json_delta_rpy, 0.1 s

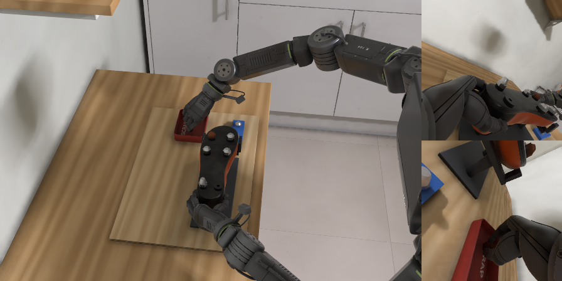R 639 -381 36, 42 -13 -90, 37 93 4, 5, tips 13 28 103, 13 52 104, 6 38 53, -9 36 47, -18 35 43. L 533 -59 107, -1 -97 -26, -100 1 0, 59, tips 13 -5 105, 17 -77 106, 3 -76 106, -11 -74 102, -23 -73 92. Base. Camera 408 816 1118, 10 -72 -68, -99 -14 0

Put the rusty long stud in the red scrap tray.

{"right": {"position": {"x": 0.4, "y": 0.2, "z": -0.9}, "rotation": {"roll": 0.2, "pitch": 0.2, "yaw": 0.2}, "grip": 0.04, "thumb": {"thumb_x": -1.0, "thumb_y": -5.1, "thumb_z": 1.0}, "index": {"index_x": -1.0, "index_y": 5.1, "index_z": 1.1}}, "left": {"grip": 0.55}}
